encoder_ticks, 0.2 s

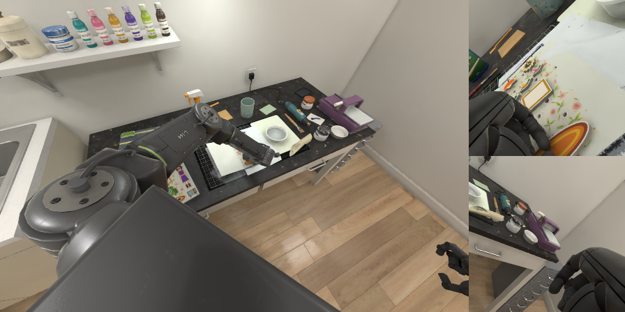R joints -50 52 42 130 70 -40 -9, 378 -380 234, 28 9 -95, 91 28 30, 22, tips 14 15 90, 14 63 92, 6 37 62, -8 34 55, -18 33 50. L joints 71 20 -123 71 48 -70 135, 547 198 10, 0 0 -100, -54 -84 0, 0, tips 15 -30 88, 16 -46 88, 6 -37 59, -9 -34 53, -17 -33 48. Torso joints 794. Base. Head 31 54. Camera 113 36 694, 50 30 -81, 52 -85 0
1479,2641,2522,3527,2847,1589,1947,22,14,15,90,14,63,92,6,37,62,-8,34,55,-18,33,50,2859,2276,653,2854,2595,1250,3580,0,15,-30,88,16,-46,88,6,-37,59,-9,-34,53,-17,-33,48,794,0,0,2048,2406,2667

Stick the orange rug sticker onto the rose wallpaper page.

1480,2642,2522,3527,2846,1588,1949,23,14,15,90,14,63,92,6,37,62,-8,34,55,-18,33,50,2855,2273,653,2846,2595,1254,3577,0,15,-30,89,15,-48,90,6,-37,57,-9,-34,51,-17,-32,46,794,0,0,2048,2405,2667
